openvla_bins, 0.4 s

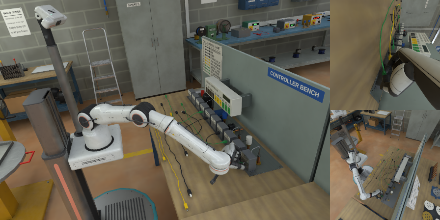R 417 292 1230, 83 39 40, -21 -45 87, 0, tips 21 51 154, 26 80 157, 9 64 89, -14 62 79, -31 59 72. Base. Camera 912, -11 -88 -47

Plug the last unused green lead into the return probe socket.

130 128 128 128 128 128 1 129 134 125 130 122 124 128 128 128 128 128 128 128 128 128 128 128 128
